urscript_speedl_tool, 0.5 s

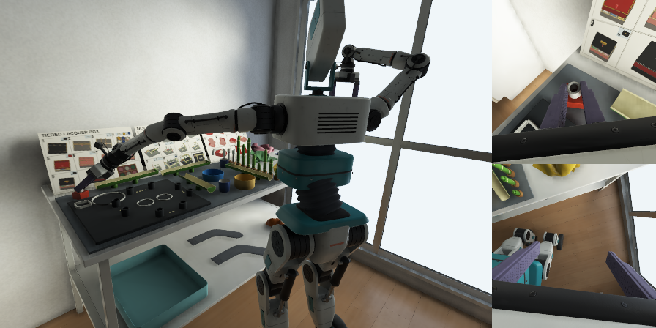R 498 61 1322, 0 100 0, 94 0 34, 128. L -705 426 1016, -77 64 2, 2 0 100, 25. Base. Camera 1285, 1 28 96, 100 -3 0

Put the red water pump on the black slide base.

speedl(in_tool([0.000, 0.000, 0.000, 0.00, 0.00, 0.00]), a=5) # right
rq_move(0) # right
speedl(in_tool([0.036, -0.039, -0.067, -0.14, 0.00, 0.12]), a=5) # left
rq_move(254) # left
set_base([0.000, 0.000, 0.000])
